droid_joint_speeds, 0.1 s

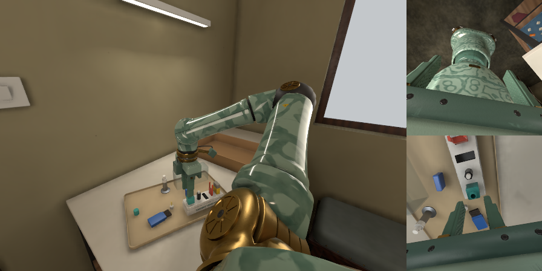R joints 60 128 -62 123 131 -78 -18, 284 -534 97, 2 3 -100, -61 79 1, 34. L joints 145 21 -92 120 164 -98 126, 325 36 235, -12 -1 -99, 0 -100 1, 110. Torso joints 179. Base. Head -81 21. Camera 157 -92 470, 15 -92 -36, -99 -16 0

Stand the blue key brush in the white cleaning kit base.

[0.43, -0.25, -0.34, -0.10, 0.14, 0.38, -0.56, 0.65, 0.00, 0.01, 0.00, 0.01, -0.01, 0.00, 0.00, 0.00, 0.001, 0.000, 0.000, 0.00, 0.00, 0.00]
